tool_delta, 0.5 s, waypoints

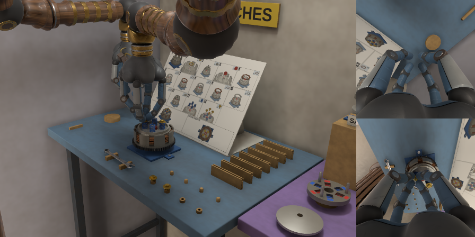R -97 373 979, 0 100 -1, 98 0 -19, 11, tips 0 -16 179, 16 0 179, -2 15 178, -16 0 179. L -167 374 1233, 0 100 0, -79 0 -62, 26, tips 0 23 179, 23 0 179, 0 -23 179, -23 0 179. Base. Camera 1307, 0 36 93, 100 -1 0

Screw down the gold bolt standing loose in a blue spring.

R500500501500500388501t500500500i500500500m502501501r500500500 L500500500500500500501t500500500i500500500m500500500r500500500 B500500500
